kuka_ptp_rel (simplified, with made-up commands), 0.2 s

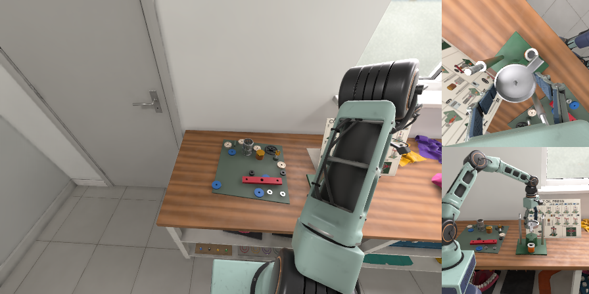R joints 20 47 -34 80 28 62 66, 472 -380 177, 0 0 -100, -83 56 0, 97. Torso joints 399. Base. Camera 1 139 737, 70 4 -71, 6 -100 0

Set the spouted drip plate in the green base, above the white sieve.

PTP_REL {A1 0.53, A2 1.96, A3 0.97, A4 0.53, A5 0.90, A6 -2.44, A7 -0.54}
GRIP(87.2)
